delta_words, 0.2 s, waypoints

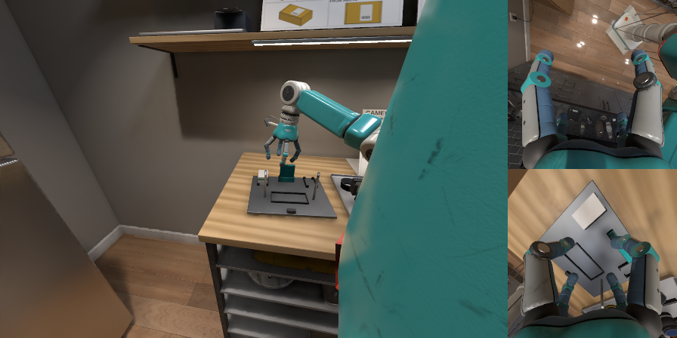R 95 252 555, -13 99 1, 99 13 0, 70, tips 0 -42 123, 42 0 123, 0 42 123, -42 0 123. L -447 -240 -297, 0 100 0, 57 0 82, 126, tips 0 73 123, 73 0 123, 0 -73 123, -73 0 123. Base. Head -55 28. Camera 387, 0 47 88, 100 0 0

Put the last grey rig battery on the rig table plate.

R right 51 up 24 near 34 ccw 5 tipleft 7 open 1t500500500i500500500m500500500r500500500 L right 1 tipaway 0 B500500500
